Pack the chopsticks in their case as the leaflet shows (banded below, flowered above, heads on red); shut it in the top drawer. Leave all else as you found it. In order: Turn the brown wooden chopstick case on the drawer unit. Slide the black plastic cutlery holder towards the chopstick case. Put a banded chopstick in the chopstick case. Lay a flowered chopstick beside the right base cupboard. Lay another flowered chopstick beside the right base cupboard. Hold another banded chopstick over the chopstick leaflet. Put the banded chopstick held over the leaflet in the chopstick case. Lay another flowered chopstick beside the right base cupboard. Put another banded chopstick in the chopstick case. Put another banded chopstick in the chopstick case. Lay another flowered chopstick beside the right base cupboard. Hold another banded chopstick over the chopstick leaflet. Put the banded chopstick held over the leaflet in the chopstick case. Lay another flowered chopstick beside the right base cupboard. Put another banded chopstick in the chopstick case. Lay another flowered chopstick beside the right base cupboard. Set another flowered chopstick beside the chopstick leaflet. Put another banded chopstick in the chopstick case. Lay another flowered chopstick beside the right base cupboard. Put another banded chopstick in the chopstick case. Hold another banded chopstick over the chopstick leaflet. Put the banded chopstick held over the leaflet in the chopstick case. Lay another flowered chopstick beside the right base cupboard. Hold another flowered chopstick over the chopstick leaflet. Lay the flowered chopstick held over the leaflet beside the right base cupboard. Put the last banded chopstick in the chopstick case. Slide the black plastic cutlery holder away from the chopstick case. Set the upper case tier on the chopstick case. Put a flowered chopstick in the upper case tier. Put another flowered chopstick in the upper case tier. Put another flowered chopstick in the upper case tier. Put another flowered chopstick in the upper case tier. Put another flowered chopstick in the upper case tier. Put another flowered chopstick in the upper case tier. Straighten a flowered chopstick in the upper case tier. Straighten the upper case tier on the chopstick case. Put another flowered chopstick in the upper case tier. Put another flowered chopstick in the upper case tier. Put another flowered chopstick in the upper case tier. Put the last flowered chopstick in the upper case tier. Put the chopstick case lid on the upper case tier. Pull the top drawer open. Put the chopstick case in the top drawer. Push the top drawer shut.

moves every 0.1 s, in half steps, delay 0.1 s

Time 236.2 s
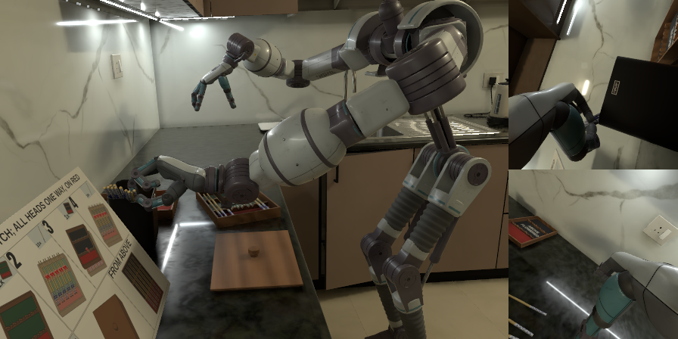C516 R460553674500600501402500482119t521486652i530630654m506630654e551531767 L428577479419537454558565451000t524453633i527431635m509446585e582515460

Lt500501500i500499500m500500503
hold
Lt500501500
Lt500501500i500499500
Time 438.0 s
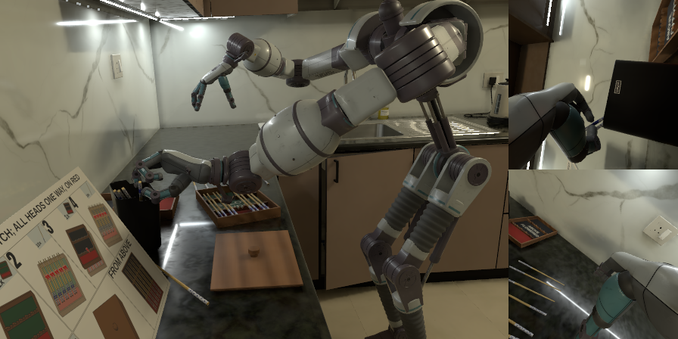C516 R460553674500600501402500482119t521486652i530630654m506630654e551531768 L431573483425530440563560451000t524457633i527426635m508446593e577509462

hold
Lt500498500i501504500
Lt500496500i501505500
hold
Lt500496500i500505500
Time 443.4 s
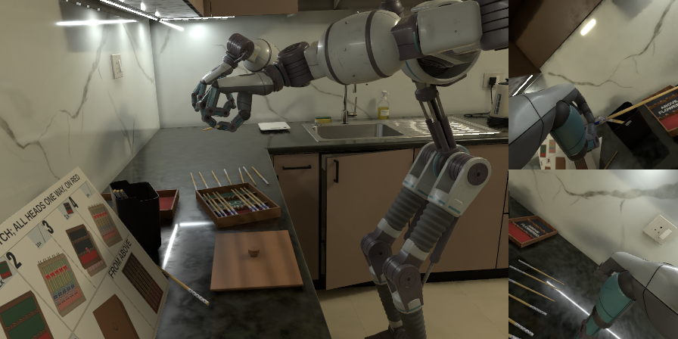C516 R460553674500600501402501482119t521486652i530630654m506630654e551531768 L476545504457589483586546521000t524452633i527432635m509445582e615488450

L525580557517494480500
L525582554516494479500
L521584552516494479500e453506510
L521586549515494481500e448502514
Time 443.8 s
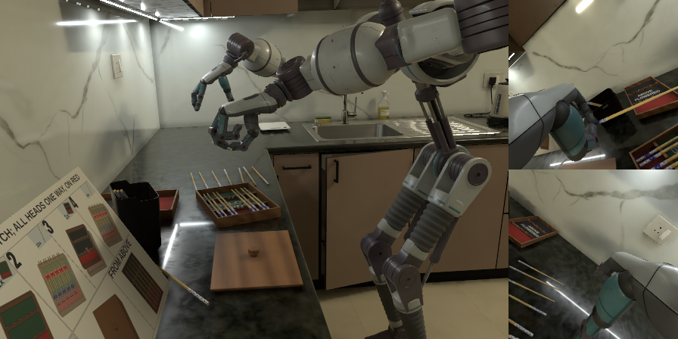C516 R460553674500600501402500482119t521486652i530630654m506630654e551531768 L482562516470595493590530530000t524452633i527432635m509445582e606490451

L521586549514494483500
L522588547512494482500
L520590546512496482500e445518519
L519588544510496480500
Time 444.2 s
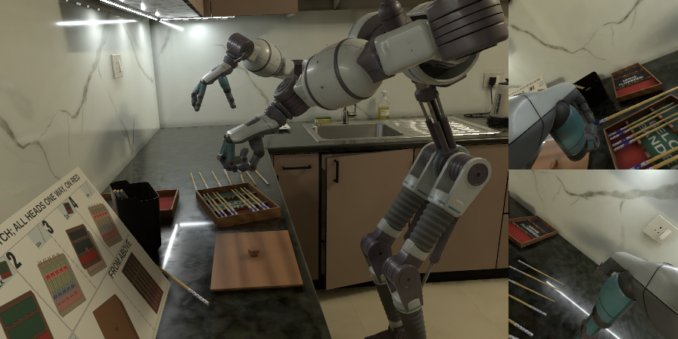C516 R460553674500600501402500482119t521486652i530630654m506630654e551531768 L487581526483599502592515536000t524452633i527432635m509445582e595492454

L517582540509496482500
L514570533509496487500
L509548520505498492500e474514511
L505528508
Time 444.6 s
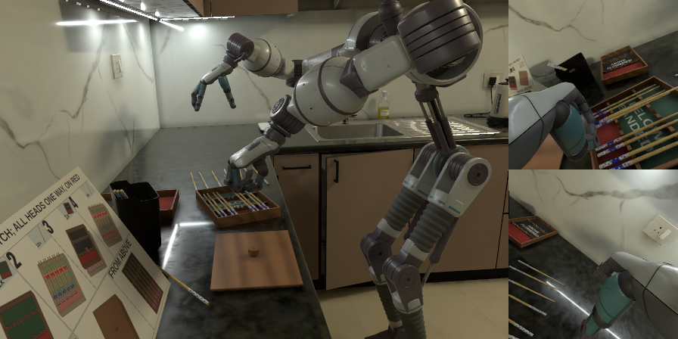C516 R460553674500600501402501482119t521486652i530630654m506630654e551531768 L491598535495600508592501540000t524452633i527432635m509445582e585497458

L500514500
L501510498
L500504500
L500502500
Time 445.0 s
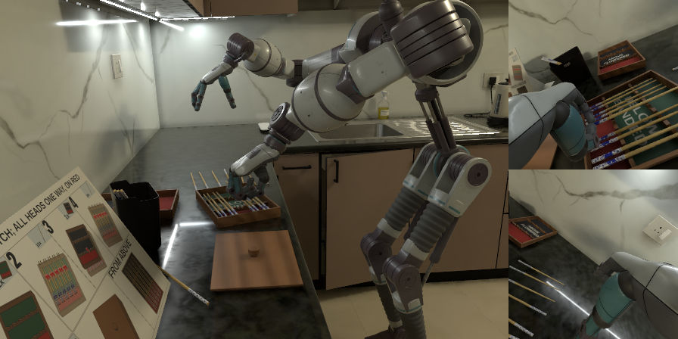C516 R460553674500600501402500482119t521486652i530630654m506630654e551531768 L492602536496600509592500540000t524452633i527432635m509445582e583498459

hold
hold
L499520502498500499500
L499538502494500498500
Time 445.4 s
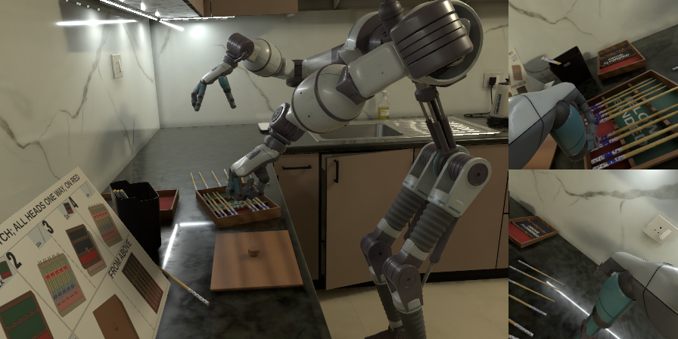C516 R460553674500600501402500482119t521486652i530630654m506630654e551531768 L492602536496600509592500540000t524452633i527432635m509445582e583498459

L499538502
L498524499
L500514500e492502505
L503512499
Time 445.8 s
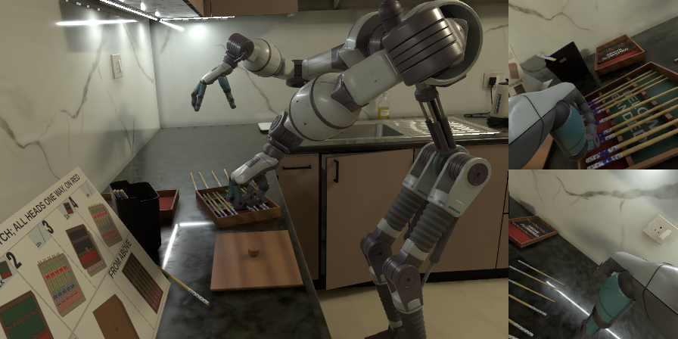C516 R460553674500600501402501482119t521486652i530630654m506630654e551531768 L491609536497600507592500540000t524452633i527432635m509445582e580501460

hold
L500504500
hold
hold
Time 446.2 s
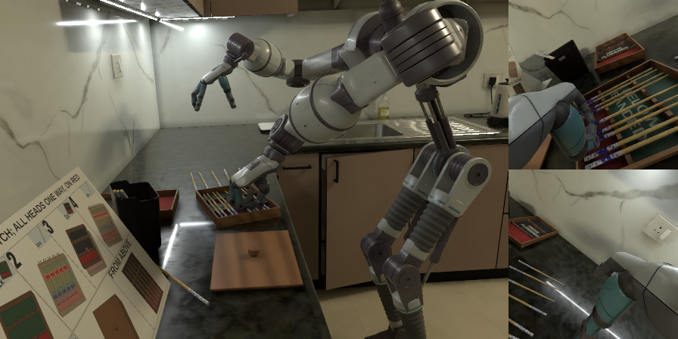C516 R460553674500600501402500482119t521486652i530630654m506630654e551531768 L492610536497600507592500540000t524452633i527432635m509445582e579502461

Lt501498500m500500499
Lt500499500i500501500m500500499
Lt500501500i500499500m500500501
Lm500500501
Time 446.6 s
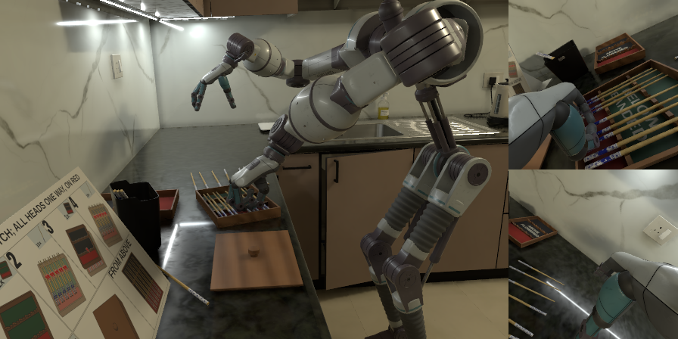C516 R460553674500600501402500482119t521486652i530630654m506630654e551531768 L491610536497600507592500540000t524452633i527432636m509445581e579502461

Lt500502500i500499500
Li500498500
Lt500505500i499495500m500500504
Li499494500m500500507
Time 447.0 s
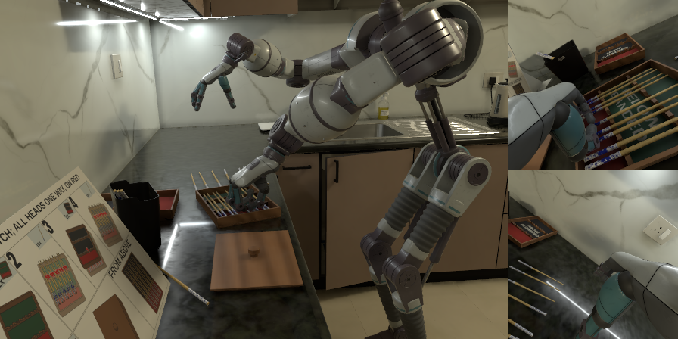C516 R460553674500600501402500482119t521486652i530630654m506630654e551531768 L491610536497600507592500540000t524454633i527431636m509445582e579502461

Lm500500508
Lm500500507
L500498500m500500503
L500484500m500500502
